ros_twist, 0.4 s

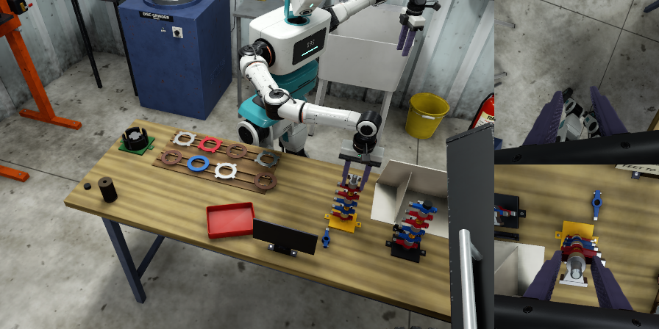R 612 -314 209, 0 0 -100, -90 -43 0, 49. L 361 399 338, 0 0 -100, 79 -61 0, 45. Base. Camera 995 -1209 1186, -50 51 -70, 71 71 0

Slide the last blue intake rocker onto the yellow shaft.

right_twist: {linear: {x: 0.000, y: -0.005, z: 0.065}, angular: {x: 0.00, y: 0.00, z: 0.00}}
right_gripper: {position: 0.049}
left_twist: {linear: {x: 0.000, y: 0.000, z: 0.000}, angular: {x: 0.00, y: 0.00, z: 0.00}}
left_gripper: {position: 0.045}
cmd_vel: {linear: {x: 0.000, y: 0.000}, angular: {z: 0.000}}
